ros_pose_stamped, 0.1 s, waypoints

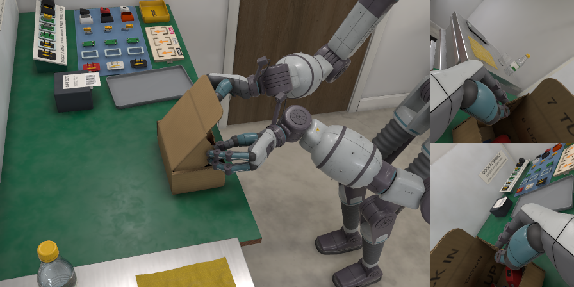R 719 -90 929, 85 45 -29, 43 -90 -13, 4, tips 21 42 154, 30 66 155, 6 67 154. L 716 117 926, 96 -23 -14, -23 -97 0, 0, tips 23 -46 153, 30 -65 155, 6 -65 155. Base. Camera 980 914 1731, -23 -70 -68, -96 26 6
right_pose: {position: {x: 0.7192, y: -0.0900, z: 0.9285}, orientation: {x: -0.789, y: -0.140, z: -0.570, w: 0.181}}
right_gripper: {position: 0.0043}
right_thumb: {thumb_x: 0.0212, thumb_y: 0.0421, thumb_z: 0.1538}
right_index: {index_x: 0.0302, index_y: 0.0664, index_z: 0.1549}
right_middle: {middle_x: 0.0056, middle_y: 0.0672, middle_z: 0.1544}
left_pose: {position: {x: 0.7159, y: 0.1166, z: 0.9257}, orientation: {x: 0.749, y: -0.088, z: 0.652, w: 0.077}}
left_gripper: {position: 0.0000}
left_thumb: {thumb_x: 0.0226, thumb_y: -0.0458, thumb_z: 0.1533}
left_index: {index_x: 0.0304, index_y: -0.0646, index_z: 0.1551}
left_middle: {middle_x: 0.0055, middle_y: -0.0649, middle_z: 0.1552}
base: {forward: 0.0000, left: 0.0000, turn_left: 0.000}

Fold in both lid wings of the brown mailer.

right_pose: {position: {x: 0.7197, y: -0.0890, z: 0.9272}, orientation: {x: -0.790, y: -0.140, z: -0.567, w: 0.185}}
right_gripper: {position: 0.0108}
right_thumb: {thumb_x: 0.0213, thumb_y: 0.0382, thumb_z: 0.1536}
right_index: {index_x: 0.0302, index_y: 0.0719, index_z: 0.1550}
right_middle: {middle_x: 0.0056, middle_y: 0.0736, middle_z: 0.1544}
left_pose: {position: {x: 0.7175, y: 0.1161, z: 0.9243}, orientation: {x: 0.752, y: -0.089, z: 0.648, w: 0.080}}
left_thumb: {thumb_x: 0.0243, thumb_y: -0.0620, thumb_z: 0.1477}
left_index: {index_x: 0.0294, index_y: -0.0544, index_z: 0.1501}
left_middle: {middle_x: 0.0064, middle_y: -0.0598, middle_z: 0.1514}
base: {forward: -0.0001, left: 0.0001, turn_left: 0.000}
